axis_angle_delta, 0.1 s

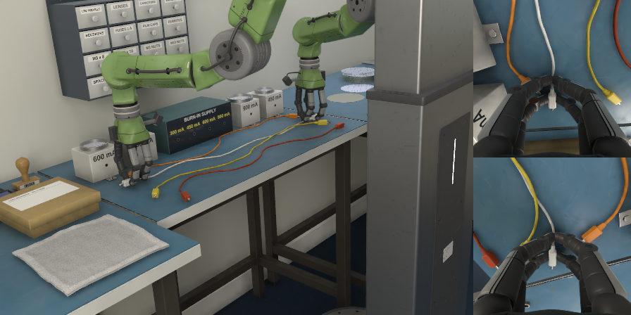R 400 -323 776, 1 0 -100, 94 -33 0, 0, tips 19 -1 147, 18 9 148, -18 12 146, -18 -11 145. L 460 297 775, 1 -1 -100, -99 13 -1, 0, tips 18 6 147, 18 -6 147, -18 -11 146, -18 13 146. Base. Camera -578 1012 1248, 66 -67 -34, -73 -68 -7

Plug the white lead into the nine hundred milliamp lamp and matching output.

right position: -0.4 0.1 -0.4; rotation: -0.07 0.96 0.26 0.7; thumb: 0.0 2.5 -1.6; index: 0.0 -3.7 -2.4; middle: 0.0 -3.2 -1.8; ring: 0.0 3.0 -1.8
left position: -0.1 0.0 -0.2; rotation: 0.73 0.67 -0.15 0.2; gripper: 0.0; thumb: 0.0 -2.5 -1.5; index: 0.0 3.5 -2.3; middle: 0.0 3.3 -2.0; ring: 0.0 -3.3 -2.0
base: 0.0 0.0 0.0
